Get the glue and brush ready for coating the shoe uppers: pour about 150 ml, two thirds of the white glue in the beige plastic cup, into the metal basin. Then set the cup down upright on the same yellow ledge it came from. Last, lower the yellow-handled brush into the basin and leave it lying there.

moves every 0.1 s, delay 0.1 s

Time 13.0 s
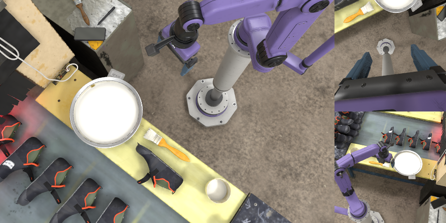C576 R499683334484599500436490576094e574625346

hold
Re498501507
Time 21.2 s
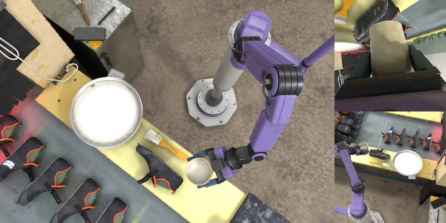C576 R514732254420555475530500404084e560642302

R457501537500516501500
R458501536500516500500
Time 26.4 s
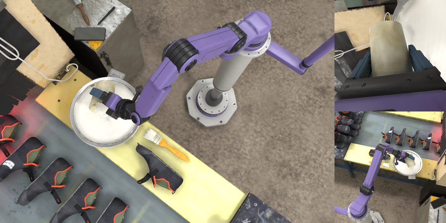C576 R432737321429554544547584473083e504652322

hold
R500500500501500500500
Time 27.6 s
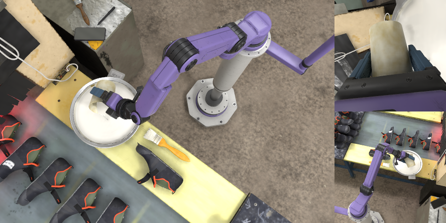C576 R433737322429555544544584467083e504651323

R504497502488510507500
R504497501487510508500
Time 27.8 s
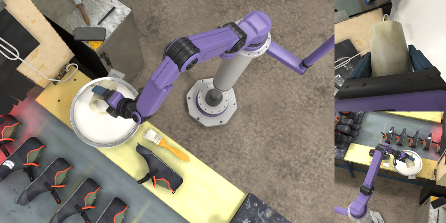C576 R433736322429554544537583457083e505651323

R503497501487509508500
R503497500488509508500
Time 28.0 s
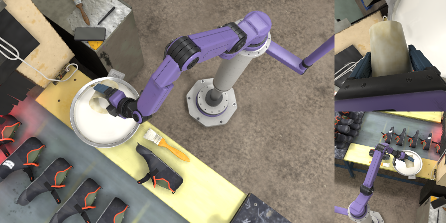C576 R434736323429555544528580447083e505650323

R504498500488510507500
R504498499488510507500
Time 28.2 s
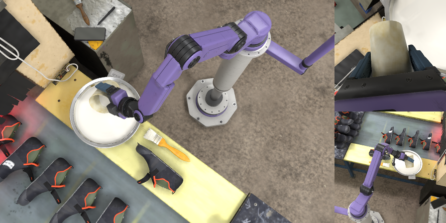C576 R435735323429554544519576437083e506649323

R503498499488509508500
R503499499488508508500
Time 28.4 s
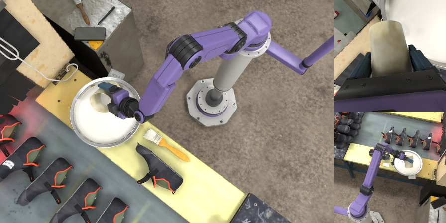C576 R436735323429555545510570429083e506649323

R502499499490507506500
R501499499492506504500
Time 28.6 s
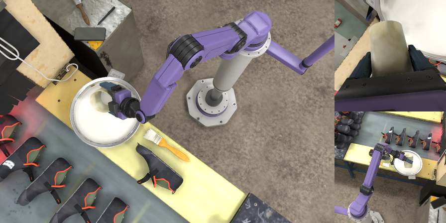C576 R437735322429554544501563423083e507649323

R501499499496504503500
R500500499499501501500
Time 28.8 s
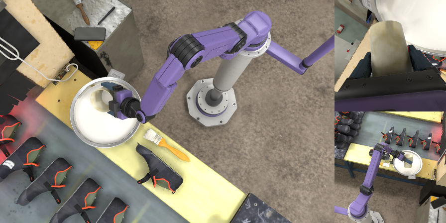C576 R437734322429555544495558419083e507648323

hold
hold
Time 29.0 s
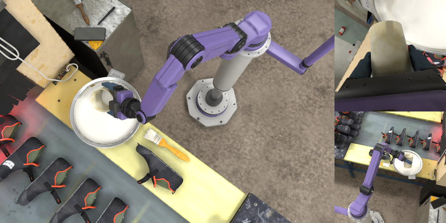C576 R437735322429555544493557418083e507649323

R501499500496503502500
R502500499492506505500
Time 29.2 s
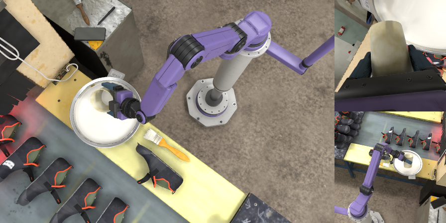C576 R437735322429555544493557418083e507649323

R502500497490508507500
R504500494488509507500
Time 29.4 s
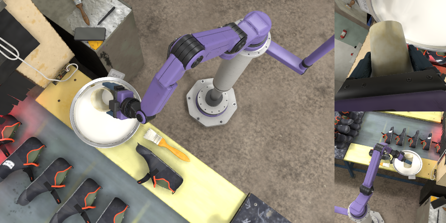C576 R437734322429555544487552415083e507648323

R516500484487506507500
R530500474486503507500
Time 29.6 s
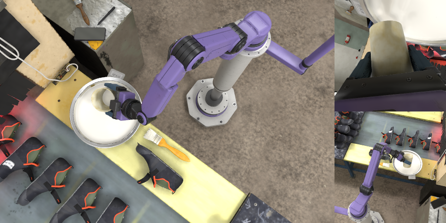C576 R438735321429555544479543412083e508649322

R538499468485502507500
R541498465485501507500
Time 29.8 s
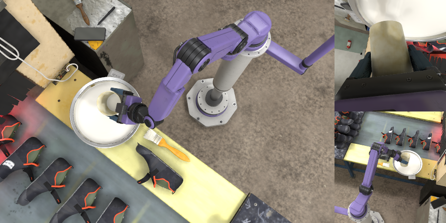C576 R444735315427555540474532409083e512647320

R541499465486501506500
R541499465486500506500
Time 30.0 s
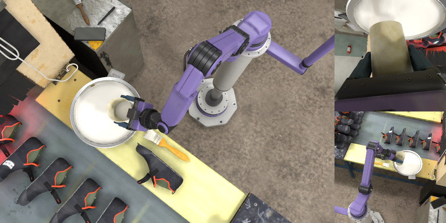C576 R454734307424555534472519406083e519645316

R541499465489497505500
R541498464492493503500
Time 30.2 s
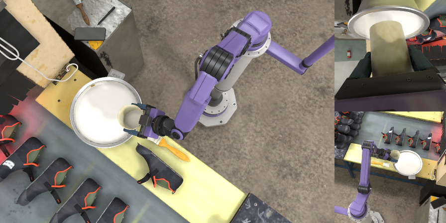C576 R463734299421555528471508405083e525644312

R541498463496488501500
R542499463499485500500
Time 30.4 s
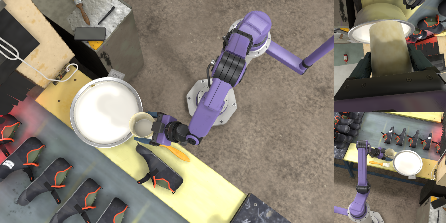C576 R472733291419554520476501403083e532643309

R542499463500484500500
R542498463500484500500
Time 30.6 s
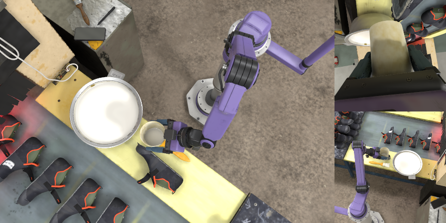C576 R481733283417554510488500401083e539643307

R542498463500484500500
R542499464500484500500
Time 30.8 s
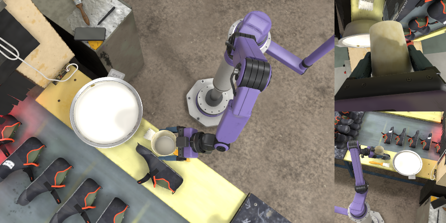C576 R491733274416554500500500400083e546642305

R542499463500484500500e529499492
R543498463500484500500
